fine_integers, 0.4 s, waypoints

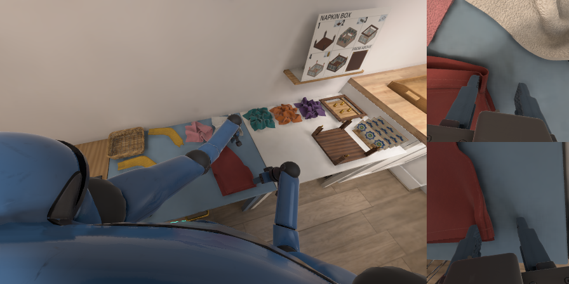R 445 -146 811, 6 33 -94, 50 -83 -26, 50. L 645 78 813, 10 10 -99, 52 -85 -4, 50. Base. Camera 99 19 1617, 54 15 -83, 27 -96 0
44498,-14600,81084,-27322,-7199,-2108,4972,64485,7752,81254,-29482,-8264,-1942,4992,0,0,0

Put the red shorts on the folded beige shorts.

46172,-16340,82009,-27724,-7955,-2424,4973,64592,6852,82162,-30078,-7660,-2213,4990,2,2,1
